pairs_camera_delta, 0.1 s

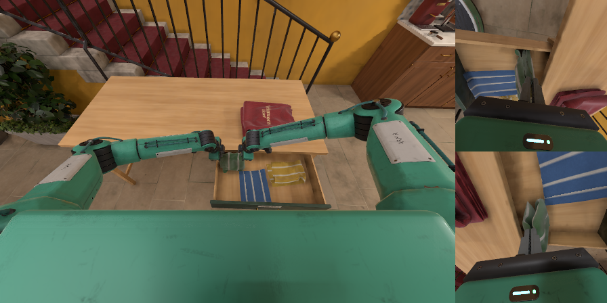R 84 15 832, -13 29 95, -2 96 -29, 2. L -38 15 829, 23 29 93, 2 -96 29, 4. Base. Head 0 57. Camera 1608, 0 -54 -84

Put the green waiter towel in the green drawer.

R: position x=+0 y=+18 z=-2 rotation rx=-1.1 ry=+0.0 rz=+0.0 grip=-1 | L: position x=+0 y=+18 z=-3 rotation rx=-1.1 ry=+0.0 rz=+0.0 grip=-4 | base forward=+0 left=+0 turn_left=+0.0 | head pan=+0.0 tilt=-0.1
